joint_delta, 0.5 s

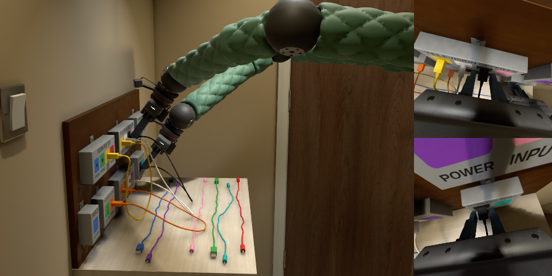R joints 96 34 -122 81 -119 41 -110, 1026 -245 900, 60 -1 -80, -2 -100 0, 28. L joints 100 9 -112 72 69 -58 73, 1028 -96 1035, 60 -1 -80, -2 -100 0, 30. Torso joints 717. Base. Camera 759 1258 1300, 4 -98 -20, -100 -4 0

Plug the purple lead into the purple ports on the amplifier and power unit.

R512515501533484513518503 L505507500519491498514501 B500500500
